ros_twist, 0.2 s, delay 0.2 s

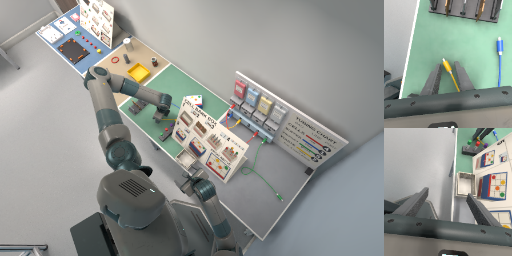R 251 183 963, -10 62 -77, 97 23 5, 104. L 298 603 868, -20 28 -94, 82 57 -1, 36. Camera 190 -171 2148, 17 42 -89, 85 -52 -8

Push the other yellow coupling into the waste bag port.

right_twist: {linear: {x: 0.000, y: 0.000, z: 0.000}, angular: {x: 0.00, y: 0.00, z: 0.00}}
right_gripper: {position: 0.104}
left_twist: {linear: {x: -0.003, y: 0.000, z: -0.002}, angular: {x: 0.00, y: 0.00, z: 0.00}}
left_gripper: {position: 0.000}
